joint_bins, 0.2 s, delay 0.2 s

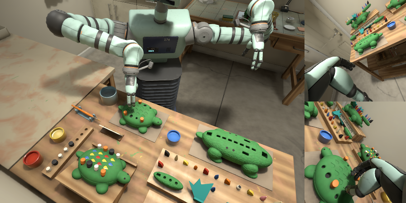R joints 132 71 -101 130 96 -91 127, 516 -150 93, 3 -2 -100, 98 -17 4, 25, tips 13 20 105, 20 59 105, 5 58 105. L joints 27 88 41 128 139 -131 90, 411 359 206, 0 0 -100, -100 0 0, 81, tips 13 10 103, 18 -89 104, 3 -90 105. Torso joints 114. Base. Camera 1004 -112 632, -67 6 -74, 7 100 2

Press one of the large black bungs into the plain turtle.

110 151 136 108 124 168 52 82 128 128 128 128 128 128 128 128 128 128 128 128 128 128 128 128 255 128 128 128 128 128 128 128 128 128 128 128 128 128
